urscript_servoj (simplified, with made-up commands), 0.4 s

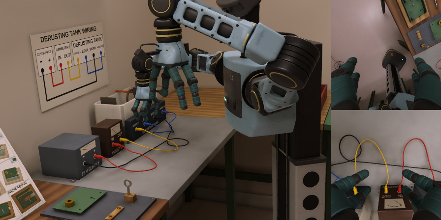R joints 47 84 -40 125 90 -98 -16, 373 -341 158, 1 -1 -100, 57 82 0, 60, tips 19 -38 120, 19 38 120, -19 39 120, -19 -38 120. L joints 169 64 -134 99 -56 115 -35, 362 359 408, 0 0 -100, 43 -90 0, 112, tips 19 66 131, 19 -66 131, -19 -66 131, -19 66 131. Torso joints 683. Base. Camera 506 1359 664, -12 -96 -27, -99 14 -7
right: servoj([0.8230, 1.4724, -0.7039, 2.1853, 1.5722, -1.7042, -0.2777])
right: rq_move(117)
right: set_thumb([0.019, -0.038, 0.120])
right: set_index([0.019, 0.038, 0.120])
right: set_middle([-0.019, 0.039, 0.120])
right: set_ring([-0.019, -0.038, 0.120])
left: servoj([2.9504, 1.1107, -2.3416, 1.7249, -0.9780, 2.0132, -0.6072])
left: rq_move(0)
left: set_thumb([0.019, 0.066, 0.131])
left: set_index([0.019, -0.066, 0.131])
left: set_middle([-0.019, -0.066, 0.131])
left: set_ring([-0.019, 0.066, 0.131])
set_torso([0.683])
set_base([0.000, 0.000, 0.0000])

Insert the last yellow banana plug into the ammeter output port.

right: servoj([0.8616, 1.5278, -0.6499, 2.3090, 1.6934, -1.7466, -0.1813])
right: rq_move(118)
right: set_thumb([0.019, -0.038, 0.121])
right: set_middle([-0.019, 0.038, 0.120])
right: set_ring([-0.019, -0.039, 0.120])
left: servoj([2.9486, 1.1092, -2.3416, 1.7233, -0.9783, 2.0113, -0.6082])
set_base([0.000, 0.000, 0.0002])
